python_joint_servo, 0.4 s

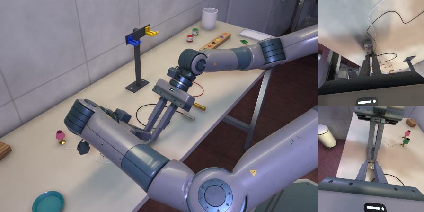R joints 56 -18 -65 66 -125 60 -14, 568 411 22, 9 71 -70, 99 -12 0, 24. L joints 41 57 -28 74 -74 100 -89, 571 437 35, -8 -70 -71, 99 -12 1, 9. Torso joints 644. Camera 154 894 654, 48 -61 -63, -78 -62 0
right.servo_j([0.975, -0.316, -1.129, 1.145, -2.188, 1.044, -0.253])
right.gripper.move(0.024)
left.servo_j([0.710, 0.993, -0.496, 1.287, -1.284, 1.742, -1.552])
left.gripper.move(0.009)
torso.move(0.644)

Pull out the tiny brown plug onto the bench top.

right.servo_j([0.975, -0.318, -1.131, 1.139, -2.188, 1.045, -0.254])
right.gripper.move(0.000)
left.servo_j([0.735, 1.004, -0.491, 1.303, -1.265, 1.764, -1.521])
left.gripper.move(0.000)
